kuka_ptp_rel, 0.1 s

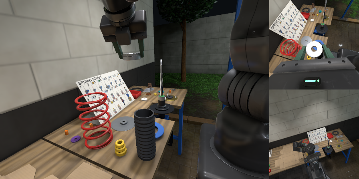R joints -42 7 110 -41 86 -57, 384 31 408, 24 -66 -71, -94 -35 0, 58. Torso joints 518. Base. Camera 175 396 418, 47 -83 -30, -88 -47 -8

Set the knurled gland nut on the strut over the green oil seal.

GRIP(47.6)
SET_base({forward 0.7, left -27.1, turn_left 0.00})
